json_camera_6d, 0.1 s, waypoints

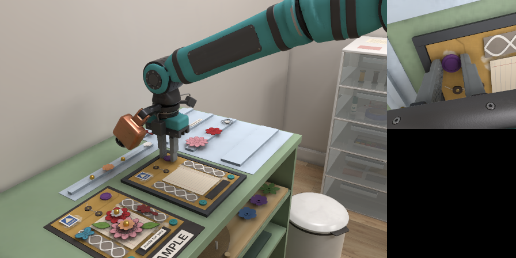R -68 70 998, 2 91 42, 83 22 -52, 26. Camera 494, -2 -91 -42
{"arm": {"position": [-0.068, 0.070, 0.998], "rotation": [0.562, -0.354, 0.747, 0.827, 0.224, -0.516], "gripper": 0.026}}

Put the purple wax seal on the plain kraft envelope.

{"arm": {"position": [-0.068, 0.072, 0.998], "rotation": [0.563, -0.351, 0.748, 0.826, 0.217, -0.520], "gripper": 0.021}}
